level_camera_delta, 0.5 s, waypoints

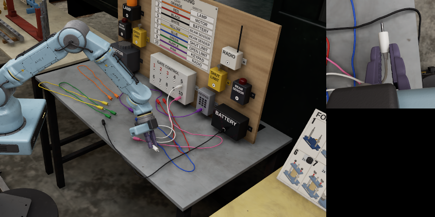R 12 930 1175, 34 79 -51, -74 -11 -66, 12. Base. Camera 1004, 3 55 84, 100 -5 0

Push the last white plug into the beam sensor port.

R565435534461463532488 B500500500
